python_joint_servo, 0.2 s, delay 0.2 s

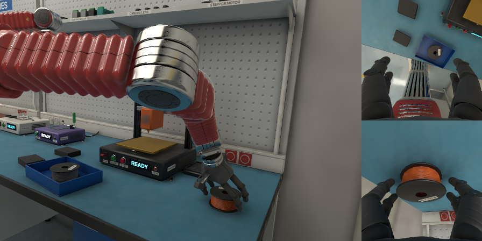R joints 52 94 -78 93 -113 38 138, 423 -702 883, 42 -27 -87, 55 84 0, 112, tips 19 -64 146, 18 64 146, -18 64 147, -18 -64 146. L joints 113 10 -87 84 -71 98 -14, 470 -30 1184, 0 0 -100, 0 -100 0, 126, tips 18 74 147, 18 -74 147, -18 -74 147, -18 74 147. Torso joints 471. Camera -307 -698 1226, 97 20 -15, 21 -98 6
right.servo_j([0.902, 1.648, -1.356, 1.618, -1.976, 0.664, 2.407])
right.gripper.move(0.112)
right.move_thumb(0.019, -0.064, 0.146)
right.move_index(0.018, 0.064, 0.146)
right.move_middle(-0.018, 0.064, 0.147)
right.move_ring(-0.018, -0.064, 0.146)
left.servo_j([1.967, 0.177, -1.521, 1.462, -1.231, 1.717, -0.251])
left.gripper.move(0.126)
left.move_thumb(0.018, 0.074, 0.147)
left.move_index(0.018, -0.074, 0.147)
left.move_middle(-0.018, -0.074, 0.147)
left.move_ring(-0.018, 0.074, 0.147)
torso.move(0.471)

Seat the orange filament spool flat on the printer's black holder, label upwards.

right.servo_j([0.902, 1.649, -1.356, 1.619, -1.977, 0.664, 2.408])
right.gripper.move(0.099)
right.move_thumb(0.019, -0.059, 0.146)
right.move_index(0.018, 0.055, 0.146)
right.move_middle(-0.018, 0.057, 0.147)
right.move_ring(-0.018, -0.055, 0.146)
